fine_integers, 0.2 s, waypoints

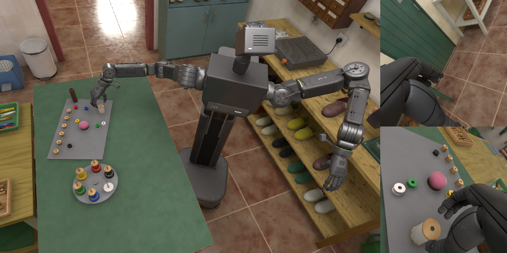R 71 -683 79, 0 0 -100, 84 -55 0, 42, tips 13 12 104, 20 67 105, 5 66 106, -9 34 56, -18 32 50. L 392 410 334, 0 0 -100, -100 0 0, 81, tips 13 10 103, 18 -89 104, 3 -90 105, -11 -90 102, -24 -88 86. Base. Camera 920 -145 1156, -61 -1 -79, -18 98 12
7094,-68311,7923,27624,14952,-15,4153,1272,1227,10440,1962,6651,10550,537,6629,10568,-862,3388,5559,-1813,3248,4986,39185,41010,33356,22208,-22205,-5,8060,1265,1036,10330,1774,-8905,10425,334,-8955,10525,-1055,-9011,10210,-2367,-8788,8574,0,0,0

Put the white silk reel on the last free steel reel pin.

7265,-68313,7803,27628,14952,-18,4170,1286,1223,10442,1960,6667,10551,533,6549,10562,-870,3386,5506,-1786,3252,4992,39184,41007,33356,22201,-22198,0,8060,1265,1036,10330,1774,-8905,10425,334,-8955,10525,-1055,-9011,10210,-2367,-8788,8574,-7,-2,1
